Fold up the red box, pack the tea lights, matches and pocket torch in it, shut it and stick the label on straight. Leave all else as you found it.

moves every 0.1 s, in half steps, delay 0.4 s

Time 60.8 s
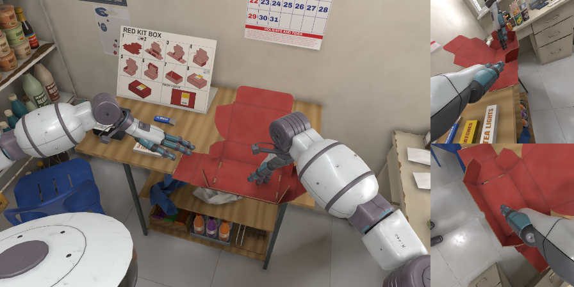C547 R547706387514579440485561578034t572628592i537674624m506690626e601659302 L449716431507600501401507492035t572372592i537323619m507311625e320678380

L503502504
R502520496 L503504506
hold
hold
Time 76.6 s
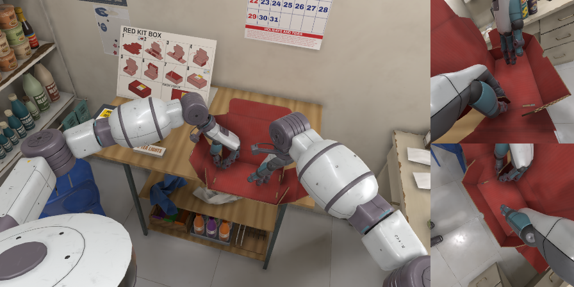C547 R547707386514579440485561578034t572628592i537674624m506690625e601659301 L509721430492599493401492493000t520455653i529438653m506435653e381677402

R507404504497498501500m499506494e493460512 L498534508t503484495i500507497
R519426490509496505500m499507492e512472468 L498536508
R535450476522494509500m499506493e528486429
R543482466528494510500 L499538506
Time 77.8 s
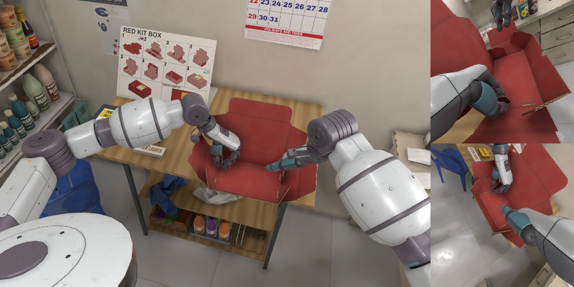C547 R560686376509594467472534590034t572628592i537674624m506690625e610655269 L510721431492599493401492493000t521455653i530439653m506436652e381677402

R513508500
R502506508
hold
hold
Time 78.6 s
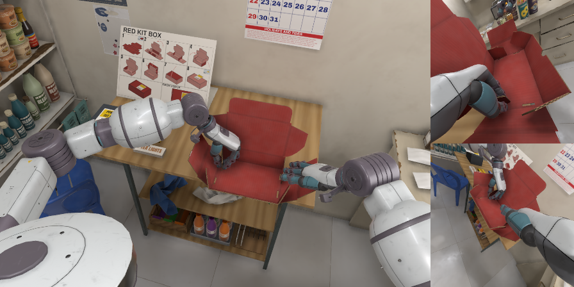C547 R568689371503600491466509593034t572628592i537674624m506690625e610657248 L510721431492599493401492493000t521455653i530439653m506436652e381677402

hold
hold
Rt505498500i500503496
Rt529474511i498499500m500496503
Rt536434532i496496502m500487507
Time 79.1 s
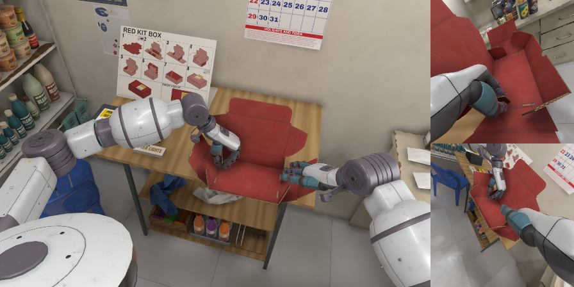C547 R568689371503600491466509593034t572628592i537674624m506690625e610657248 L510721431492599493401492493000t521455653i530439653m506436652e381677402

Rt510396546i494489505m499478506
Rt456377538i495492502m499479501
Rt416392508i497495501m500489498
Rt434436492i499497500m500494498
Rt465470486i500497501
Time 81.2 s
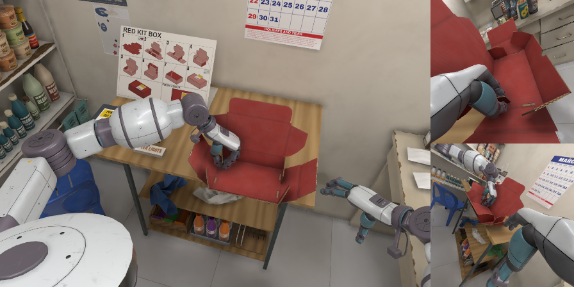C547 R599707373476591534450458576119t521476646i530631653m506631654e607657228 L510721431492599493401492493000t521455653i530439653m506436652e381677402

R446514535t500511504i500496500m500495500
R438480535497500496500t500511502i500497500m500496500
R440454532496500495500t500511501
R441444530493500496500t500503501m500499500
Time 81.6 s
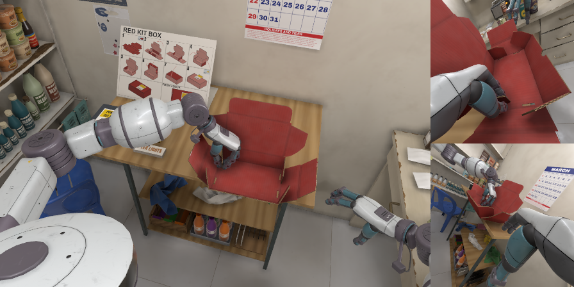C547 R598717377472588538450453572115t521484651i530619655m506620655e608660233 L510721431492599493401492493000t521455653i530439653m506436652e381677402

R438446528493500496500t500512502i500492501m500496500
R432456530491500495500t500496499i500499500m500499500e505494525
R429464532491500495500t500499499i500502500e506492531
R442474528495500497500i500504499
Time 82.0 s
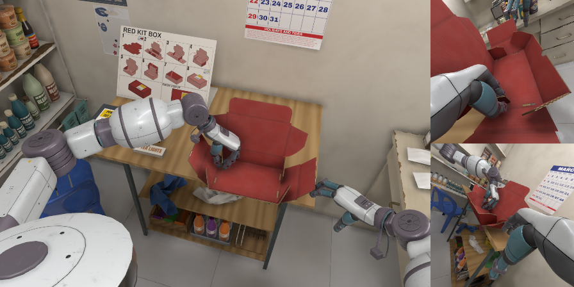C547 R585708383475590536448456574099t521497654i530616655m506617655e609660236 L510721431492599493401492493000t521455653i530439653m506436652e381677402

R473492517t500501499
Rt500502500
R504506505t500503500
Rt500509501i500494501m500497500
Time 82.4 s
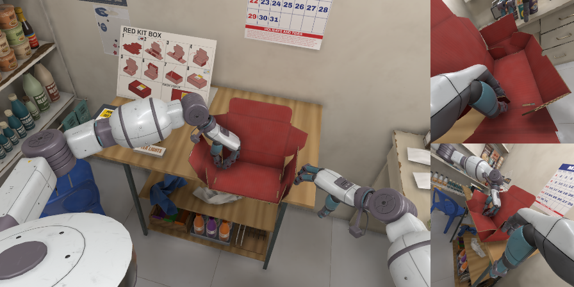C547 R570699388479593531447462576098t521497654i529614655m506615655e610659242 L510721431492599493401492493000t521455653i530439653m506436652e381677402

R502506505498500499500t501520501i500486501m500493500
R502508505497506505500t501521501i500486501m500493500
R499510502494516515500t500493499i501508499m500504500
R498514499492524523500i501515499
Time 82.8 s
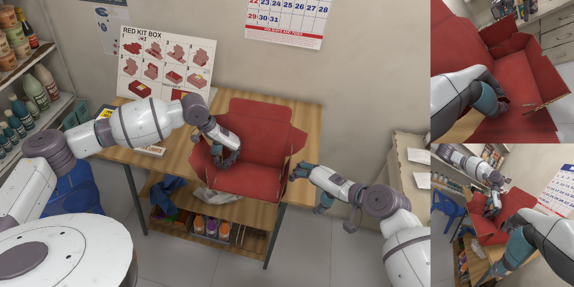C547 R570699388478592531447462576088t521504654i529611655m506614655e610659242 L510721431492599493401492493000t521455653i530439653m506436652e381677402

R496512500493526526500
R496512500495526527500i500506499
R493512501496528525500i500503499
R488514501499530522500
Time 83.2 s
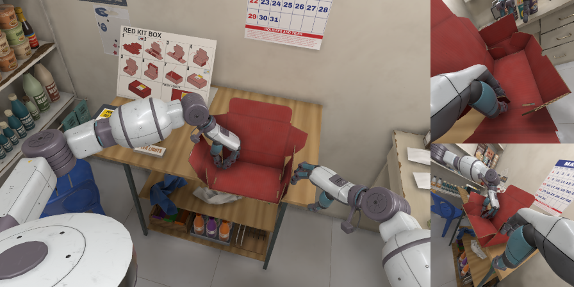C547 R569700387473591531459460582087t522506654i530612655m506614655e609659239 L510721431492599493401492493000t521455653i530439653m506436652e381677402

R487514500504532518500
R487512500506528514500i499500500
R489510503506522510500i500499501
R491510504505516507500
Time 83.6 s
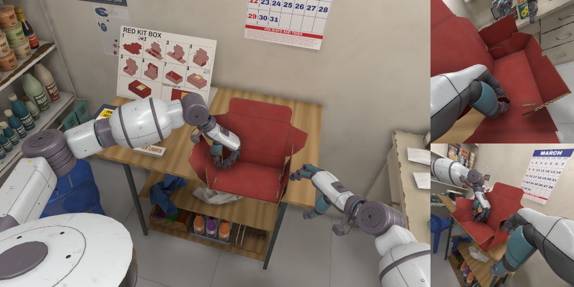C547 R567701386463586535484457589096t521501654i530618654m506616655e609659234 L510721431492599493401492493000t521455653i530439653m506436652e381677402

R491510504505514507500i500498501
R491508504505514507500i500498500
R493510505504514505500
R493510505503512504500
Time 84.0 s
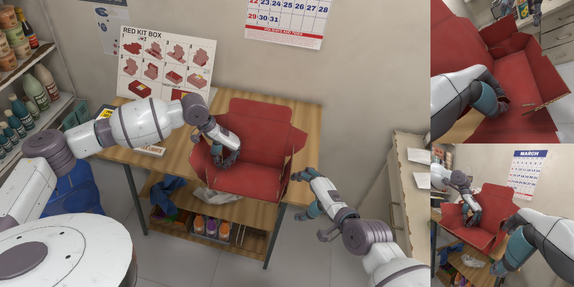C547 R564703386463581545503452588096t521500654i530618655m506616655e608658229 L510721431492599493401492493000t521455653i530439653m506436652e381677402

R493508505503510506500i501499500
R493508505503510506500
R494510503503510504500
R493508505503512504500
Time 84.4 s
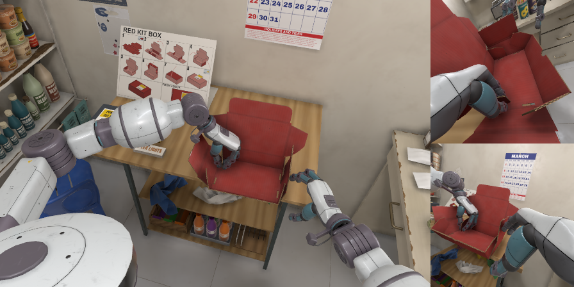C547 R562703386465578552514449585095t521500654i529616655m506616655e607658228 L510721431492599493401492493000t521455653i530439653m506436652e381677402

R490508506506516506500
R489510508508520506500
R486512509511522506500
R485516510518524500500
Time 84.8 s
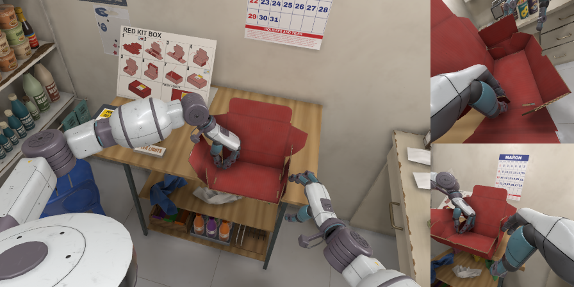C547 R560704386467576556522448583095t521500654i530615655m506616655e607658227 L510721431492599493401492493000t521455653i530439653m506436652e381677402

R485518512522526496500
R485520512524526493500i500501500
R488518519519522494500
R499508531501508503500
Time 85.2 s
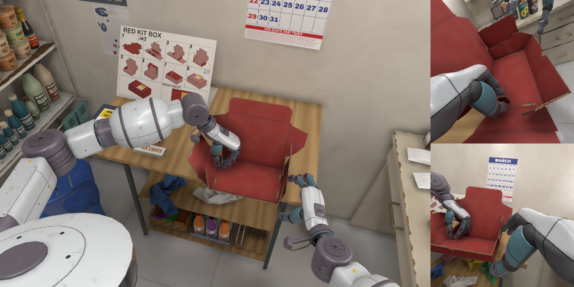C547 R558705387474569568536442573095t521500654i530615655m506616655e608659229 L510721431492599493401492493000t521455653i530439653m506436652e381677402

R510496546485496512500
R512488549479490514500i499500500
R503488547483492511500
R489490542490498506500e504496539
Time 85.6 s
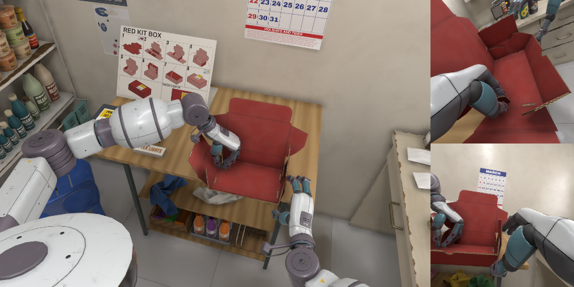C547 R556706391484562577544435562095t521500654i530616655m506616655e609663238 L510721431492599493401492493000t521455653i530439653m506436652e381677402

R477494540496502500500i500499500e504494552
R470498539495502497500t501506501i501496501m500498500e503498554
R471500537492502498500t501510501i501494501m500497500
Rt501509501
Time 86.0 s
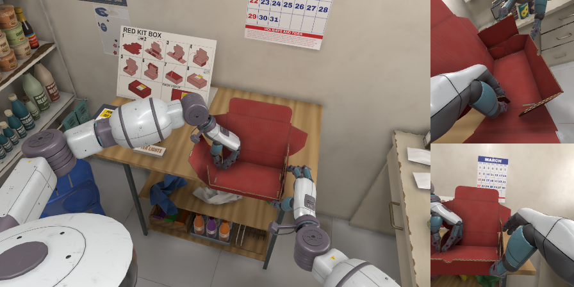C547 R555703399477568570546444569097t521499653i529616655m506616655e610662243 L510721431492599493401492493000t521455653i530439653m506436652e381677402

R495506513498500499500t501505500i500499500
Ri500499500
R501506507t502503500
R498508508497498501500t502501501i501500500
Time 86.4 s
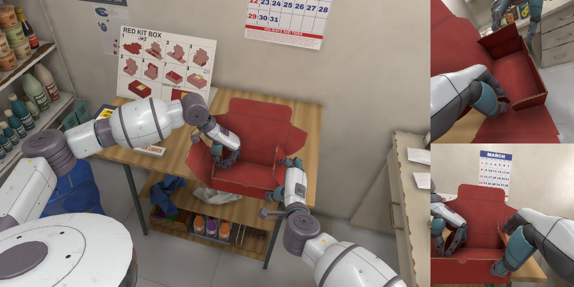C547 R550703404478571567546446571089t520503654i529612655m506614655e610662252 L510721431492599492401492493000t521455653i530439653m506436652e381677402

R493510517487488500500i501501500
R487512525478480499500t502500500m500501500
R485514528470482500500
R486516527468490501500t501502500
R487518525463498501500t501502500
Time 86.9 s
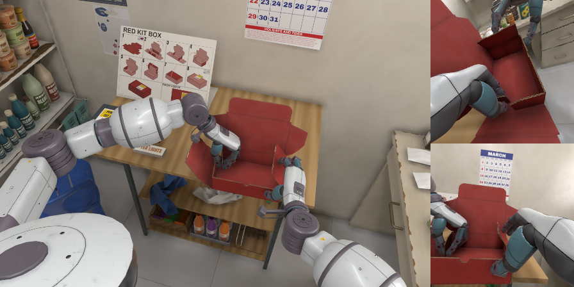C547 R550703404476573564543449574090t521502654i529612655m506613655e610661253 L510721431492599492401492493000t521455653i530439653m506436652e381677402

R489522521463502501500t501502500e495468561
R490524519462504500500i500501499e494466562
R494524515466502500500e493472553 L497542505
R503520506475488500500t501501500
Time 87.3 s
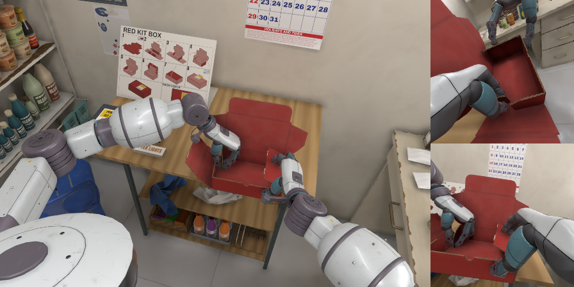C547 R547704407471583548537463585093t521500653i530613655m506615654e610656262 L510721431492599492401492493000t521455653i530439653m506436652e381677402

R513518500487476500500
R518516496493468501500i500501500m499500500
R522514498493466501500t500499500i500502500
R523508503486470501500
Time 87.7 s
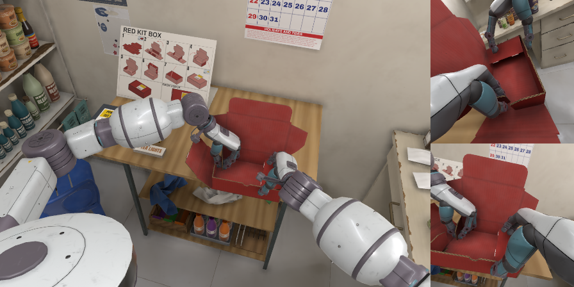C547 R544707409471592526535485592094t521500653i530614654m507616654e609651271 L510721431493599492401492493000t521455653i530439653m506436652e381676401

R517504507483480502500
Rm498499500
hold
Rm498499501
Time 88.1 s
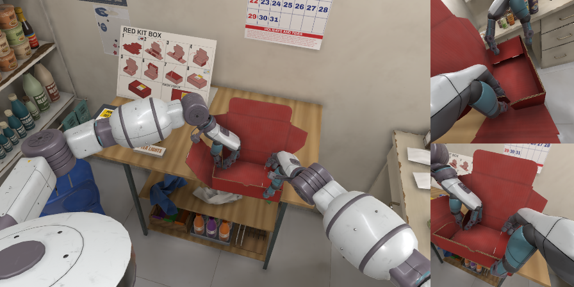C547 R547708407467593516515488598095t521501653i530615654m507617654e609650270 L510721431492599492401492493000t521455653i530439653m506436652e381677401

R503506506500500500500
Rm498498501
hold
hold
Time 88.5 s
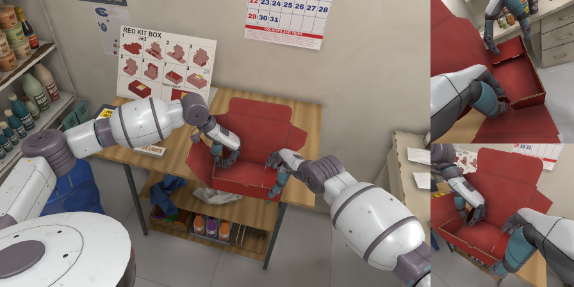C547 R548707407465593509509494599096t521500653i530616654m506617654e609649271 L510721431492599492401492493000t521455653i530439653m506436652e381676401

hold
R509510505490494502500
R512508507484488501500
R513508509479486500500
R513508509480484499500m498499499
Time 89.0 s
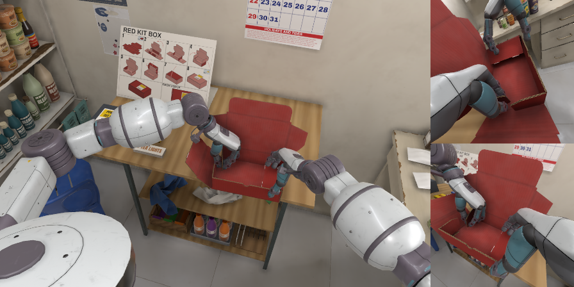C547 R548706407465593510508493599095t521500653i530616654m506615655e609649271 L510721431492599492401492493000t521455653i530439653m506436652e381676401

R513506509480478496500
R515506510479474493500
R515504510478470491500m499498500
R513504509479470489500e484484555
